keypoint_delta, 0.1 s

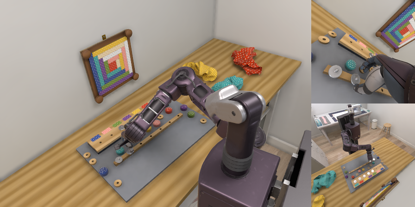R -187 824 732, -1 100 2, -46 -2 89, 41, tips 13 13 104, 20 66 106, 5 66 106, -8 34 55, -18 32 50. Base. Camera 881, -6 63 78, 100 9 0

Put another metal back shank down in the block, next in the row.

R500516499502500494500501503t500500500i500500500m500500500r500500500l500500500 B500500500
